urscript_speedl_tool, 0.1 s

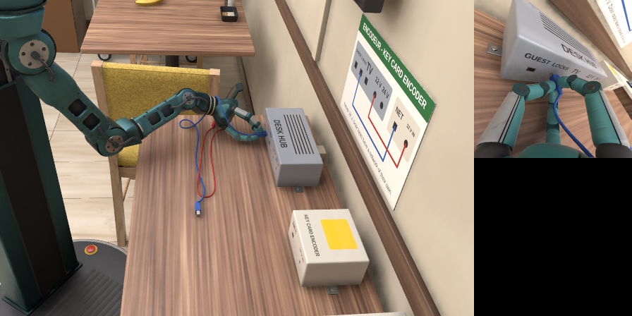R 118 815 1153, 86 29 -41, -38 -16 -91, 6, tips 0 -4 149, 15 9 151, -11 6 152. Base. Camera 855, 4 62 78, 100 -7 0

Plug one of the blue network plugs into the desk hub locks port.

speedl(in_tool([0.003, 0.000, 0.007, 0.00, 0.00, 0.00]), a=5)
rq_move(255)
set_thumb([0.000, 0.000, 0.000])
set_index([-0.012, -0.003, -0.010])
set_middle([0.012, -0.006, -0.006])
set_base([0.000, 0.000, 0.00])
